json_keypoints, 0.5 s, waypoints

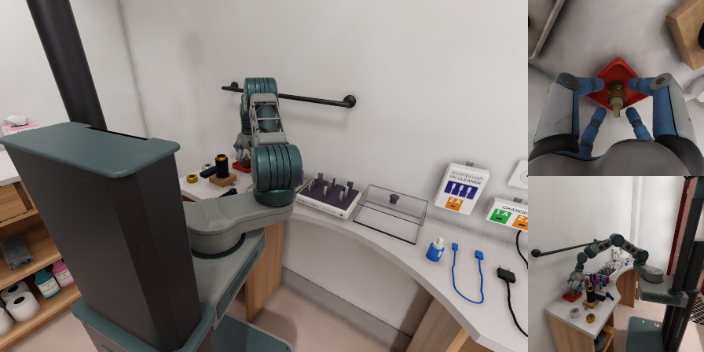R 649 221 862, 25 18 -95, 12 97 22, 60, tips 0 -40 157, 39 0 158, 0 39 158, -39 0 158. Base. Camera -326 -307 1351, 81 36 -47, 41 -91 1
{"arm": {"points": [619.3, 199.0, 975.7, 644.4, 182.0, 852.8, 653.9, 259.8, 870.2], "thumb": [0.0, -39.9, 157.2], "index": [39.4, 0.0, 157.5], "middle": [0.0, 39.4, 157.7], "ring": [-39.1, 0.0, 157.6]}, "base": [0.0, 0.0, 0.000]}

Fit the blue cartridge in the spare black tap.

{"arm": {"points": [607.8, 167.4, 1042.7, 632.9, 150.3, 919.9, 642.5, 228.4, 937.3], "thumb": [0.0, -40.3, 157.4], "index": [39.5, 0.0, 157.5], "middle": [0.0, 39.5, 157.6], "ring": [-39.0, 0.0, 157.9]}, "base": [0.1, 0.0, 0.001]}
